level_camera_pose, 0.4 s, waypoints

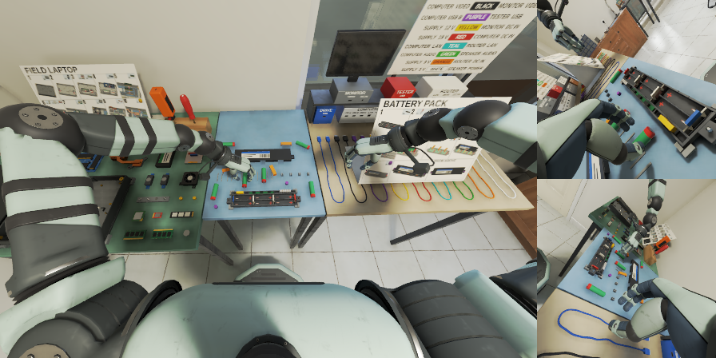R 269 444 323, -1 100 -1, -94 0 34, 24, tips 12 21 105, 20 58 105, 5 57 105, -8 34 55. L -94 564 352, 0 100 -1, -100 0 -3, 27, tips 13 -19 104, 20 -59 105, 6 -59 105, -9 -34 56. Base. Head 0 58. Camera 608, 0 85 53, 100 0 0
R567611331499600499406500534024t500500500i500500500m500500500r500500500 L477641338500600499400500497027t500500500i500500500m500500500r500500500 B500500500 E500500

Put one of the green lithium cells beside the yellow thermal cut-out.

Ri500499500m500499500 L477648338500600500400500497027r500500499
